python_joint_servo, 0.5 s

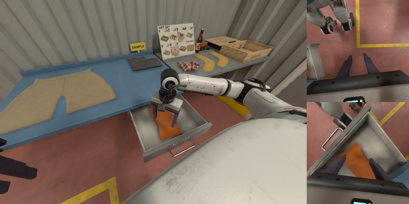R joints 52 58 -58 122 -107 99 -63, 376 -255 815, 0 0 -100, 87 50 0, 94. L joints 97 60 -83 125 100 -99 65, 359 238 948, 0 0 -100, 1 100 0, 45. Torso joints 311. Base. Head -32 46. Camera 139 -42 1281, 59 -37 -72, -52 -85 0
right.servo_j([0.908, 1.006, -1.007, 2.123, -1.866, 1.728, -1.100])
right.gripper.move(0.094)
left.servo_j([1.686, 1.050, -1.444, 2.182, 1.750, -1.722, 1.142])
left.gripper.move(0.045)
torso.move(0.311)
base.move(0.000, 0.000, 0.000)
head.move(-0.552, 0.799)

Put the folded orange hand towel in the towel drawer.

right.servo_j([0.917, 0.978, -1.064, 2.100, -1.904, 1.693, -1.463])
right.gripper.move(0.074)
head.move(-0.550, 0.799)
